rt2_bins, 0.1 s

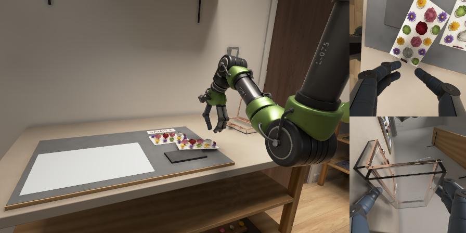R 648 -175 79, 41 91 11, 2 -13 99, 104, tips 0 -61 146, 12 60 147, -12 60 147. L 501 195 85, -11 2 -99, 97 20 -10, 26, tips 0 22 145, 12 -21 147, -12 -21 146. Base. Camera -140 607 337, 90 -35 -28, -35 -94 4

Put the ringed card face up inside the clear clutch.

0 128 128 128 128 128 128 75 128 128 128 128 128 128 128 128 128 126 135 123 128 128 128 202 128 128 128 128 128 128 128 128 128 128 128 128
